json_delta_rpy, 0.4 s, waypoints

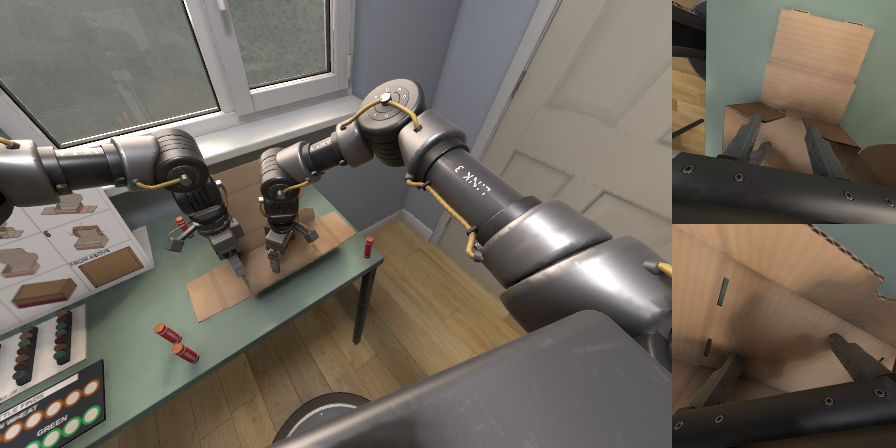R 558 -16 816, 7 11 -99, -84 54 0, 109. L 512 102 879, -16 -5 -99, 94 29 -17, 55. Base. Camera 120 -26 1386, 64 -21 -74, -32 -95 0

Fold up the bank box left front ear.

{"right": {"position": {"x": 0.1, "y": -0.1, "z": -13.8}, "rotation": {"roll": -0.1, "pitch": 0.2, "yaw": 0.1}, "grip": 1.00}, "left": {"position": {"x": 11.8, "y": 2.9, "z": -18.8}, "rotation": {"roll": 2.5, "pitch": -8.5, "yaw": -0.3}, "grip": 0.22}, "base": {"forward": 0.1, "left": 0.0, "turn_left": 0.0}}
